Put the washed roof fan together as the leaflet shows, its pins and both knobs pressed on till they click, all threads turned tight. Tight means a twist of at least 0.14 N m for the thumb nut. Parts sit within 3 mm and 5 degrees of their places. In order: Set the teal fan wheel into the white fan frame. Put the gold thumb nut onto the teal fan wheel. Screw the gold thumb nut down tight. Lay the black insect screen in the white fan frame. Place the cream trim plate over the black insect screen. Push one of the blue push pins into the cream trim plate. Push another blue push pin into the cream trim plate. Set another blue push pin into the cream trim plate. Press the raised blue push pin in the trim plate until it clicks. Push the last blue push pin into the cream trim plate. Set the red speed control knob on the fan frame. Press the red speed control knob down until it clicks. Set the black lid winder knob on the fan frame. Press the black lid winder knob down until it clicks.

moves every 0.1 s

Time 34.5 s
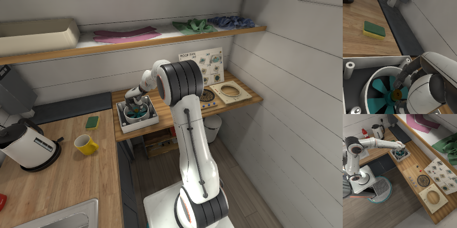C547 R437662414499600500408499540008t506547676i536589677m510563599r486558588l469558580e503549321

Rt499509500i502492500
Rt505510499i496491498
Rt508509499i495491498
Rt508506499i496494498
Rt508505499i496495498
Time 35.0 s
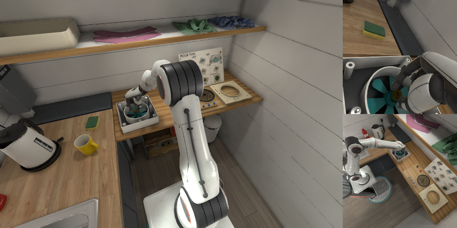C547 R437662414499600500408499540000t504554676i537582677m510563599r486558588l469558580e503549321

Rt509504499i495496498
Rt511504499i494496498
Rt512504499i493496498
Rt513505498i492495497
R501499500t513506498i492494498
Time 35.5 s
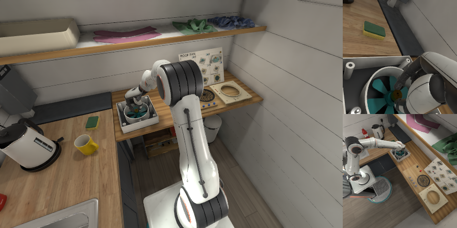C547 R437662414499600500408499540007t512548676i528588678m510563599r486558588l469558580e503549321

Rt512508497i494493497r500500501
Rt510509497
Rt504500499i498501499
Rt502497500i499504500
Ri501504500
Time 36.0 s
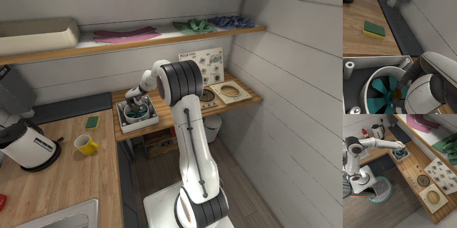C547 R437662414499600500408499540013t519544676i522592677m510563599r486558589l469558580e503549321

Rt494499500i506502500
Rt487503500i512497500
Rt483508500i515493500
Rt487510500i512491500
Rt496509499i505492499
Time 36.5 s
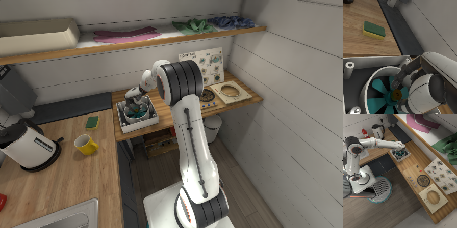C547 R437662414499600500408499540002t502551676i539586678m510563599r486558589l469558580e503549321

Rt504509499i499491499
Rt508509499i495491498
Rt508506500i495493499
Rt508505499i495494498
Rt509505499i495495498
